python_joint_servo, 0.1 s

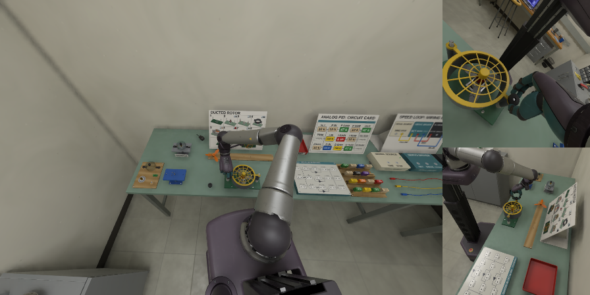R joints 33 85 57 84 126 -85 40, 445 20 117, 1 1 -100, -100 2 -1, 21, tips 15 27 124, 24 64 126, 6 63 124, -9 40 59, -21 40 53. Torso joints 882. Base. Head -10 52. Camera 18 140 941, 61 -11 -79, -17 -99 0
arm.servo_j([0.571, 1.479, 1.003, 1.474, 2.208, -1.481, 0.690])
arm.gripper.move(0.021)
arm.move_thumb(0.015, 0.027, 0.124)
arm.move_index(0.024, 0.064, 0.126)
arm.move_middle(0.006, 0.063, 0.124)
arm.move_ring(-0.009, 0.040, 0.059)
arm.move_little(-0.021, 0.040, 0.053)
torso.move(0.882)
base.move(0.000, 0.000, 0.000)
head.move(-0.173, 0.907)

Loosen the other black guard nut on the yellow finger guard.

arm.servo_j([0.429, 1.431, 0.954, 1.569, 1.950, -1.574, 0.287])
arm.gripper.move(0.007)
arm.move_thumb(0.016, 0.044, 0.119)
arm.move_index(0.022, 0.054, 0.123)
arm.move_middle(0.006, 0.057, 0.122)
arm.move_ring(-0.009, 0.041, 0.057)
arm.move_little(-0.021, 0.041, 0.051)
base.move(0.000, 0.000, 0.001)
head.move(-0.171, 0.905)
